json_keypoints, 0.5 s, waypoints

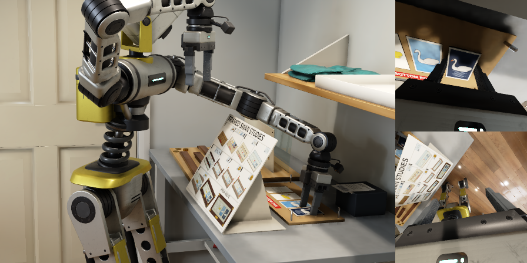R 303 -157 435, 0 0 -100, 0 -100 0, 110. L 553 160 23, -14 -11 -98, 59 -81 1, 63. Base. Camera 843 -1549 600, -35 91 -20, 93 37 3
{"right": {"points": [303.2, -157.2, 554.7, 303.2, -92.1, 434.8, 303.2, -222.1, 434.7]}, "left": {"points": [569.9, 172.5, 141.2, 577.8, 126.0, 23.2, 528.9, 193.4, 22.8]}, "base": [0.0, 0.0, 0.000]}

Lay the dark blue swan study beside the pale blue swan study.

{"right": {"points": [303.1, -158.0, 555.4, 303.2, -93.0, 435.4, 303.2, -223.0, 435.3]}, "left": {"points": [571.6, 173.4, 141.2, 584.3, 120.9, 23.3, 526.0, 199.9, 22.7]}, "base": [0.2, 0.0, -0.001]}
